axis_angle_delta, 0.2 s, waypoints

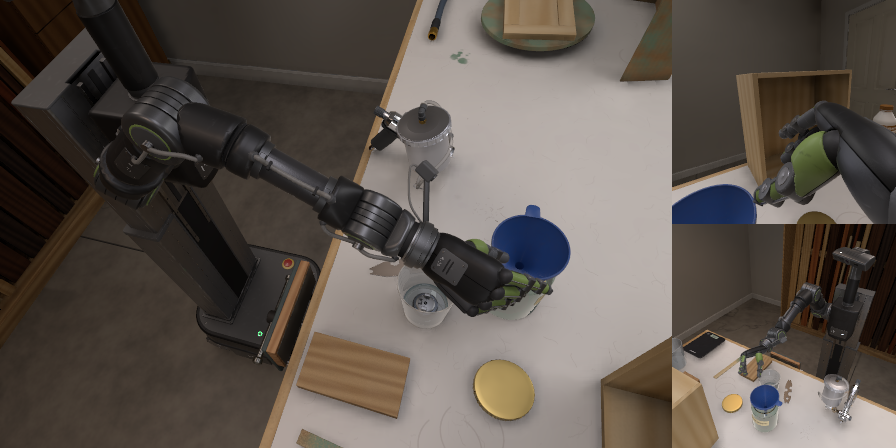R 739 -203 1141, 74 33 -58, 59 -73 34, 49, tips 16 4 114, 24 82 114, 6 54 114, -11 55 112, -27 54 98. Camera 635 -498 1678, -25 50 -83, 95 29 -12

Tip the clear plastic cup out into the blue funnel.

position: 0.0 0.0 0.0; gripper: 4.5; thumb: -0.1 0.1 0.0; index: 0.1 -0.5 0.0; middle: 0.0 0.0 0.0; ring: 0.0 0.0 0.0; little: -0.1 0.3 0.0
